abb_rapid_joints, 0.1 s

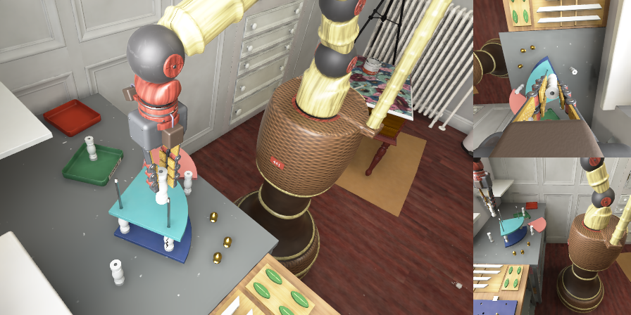R joints -1 29 15 68 0 68 -90, 725 8 1109, 0 0 -100, 100 1 0, 23. Torso joints 244. Base. Camera 994 368 1628, -59 -41 -70, -67 73 14
MoveAbsJ [-0.6,28.7,14.9,68.3,0.2,68.0,-90.1], vmax, fine, tool0;
g_MoveTo 22.5;
Set_torso [244.0];
Set_base [0.0,0.0,0.0];

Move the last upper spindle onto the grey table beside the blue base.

MoveAbsJ [-1.4,34.7,14.0,63.0,0.2,68.1,-90.1], vmax, fine, tool0;
g_MoveTo 0.0;
